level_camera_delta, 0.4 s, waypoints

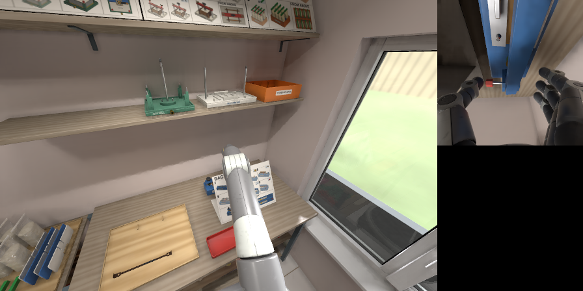R 179 785 867, 39 88 28, -44 -9 90, 111, tips 0 -68 176, 30 66 178, 0 66 178, -30 66 178. Base. Camera 885, 0 53 85, 100 0 0

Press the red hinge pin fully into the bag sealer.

R494500512500500500501t500500500i500500500m500500500r500500500 B500500499
